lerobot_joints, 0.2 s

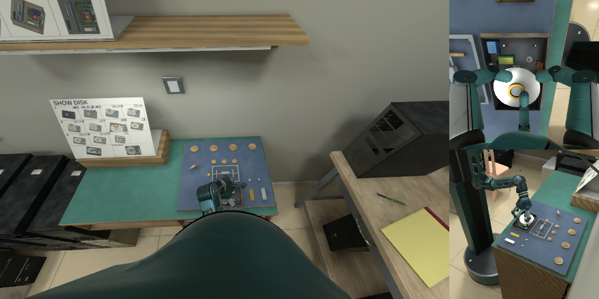R joints -22 -9 118 -34 -77 -141, 375 32 906, 4 -15 -99, -93 34 -9, 42, tips 0 -30 136, 26 15 136, -24 14 136. Torso joints 788. Base. Head 7 54. Camera 102 8 1673, 58 7 -81, 12 -99 0
{"j1.pos": -22.4, "j2.pos": -9.5, "j3.pos": 117.5, "j4.pos": -34.2, "j5.pos": -77.5, "j6.pos": -141.5, "grip.pos": 28, "thumb_x.pos": 0.0, "thumb_y.pos": -30.2, "thumb_z.pos": 136.2, "index_x.pos": 25.7, "index_y.pos": 14.9, "index_z.pos": 136.1, "middle_x.pos": -23.6, "middle_y.pos": 13.7, "middle_z.pos": 136.0, "t1.pos": 787.7, "forward.pos": 0.0, "left.pos": 0.0, "turn_left.pos": 0.0, "pan.pos": 7.0, "tilt.pos": 54.0}

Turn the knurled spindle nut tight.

{"j1.pos": -25.2, "j2.pos": -6.9, "j3.pos": 114.0, "j4.pos": -35.6, "j5.pos": -78.7, "j6.pos": -139.5, "grip.pos": 33, "thumb_x.pos": 0.0, "thumb_y.pos": -30.2, "thumb_z.pos": 136.2, "index_x.pos": 25.9, "index_y.pos": 14.7, "index_z.pos": 136.0, "middle_x.pos": -32.1, "middle_y.pos": 18.4, "middle_z.pos": 141.6, "t1.pos": 787.3, "forward.pos": -0.1, "left.pos": 0.0, "turn_left.pos": 0.0, "pan.pos": 7.0, "tilt.pos": 54.0}
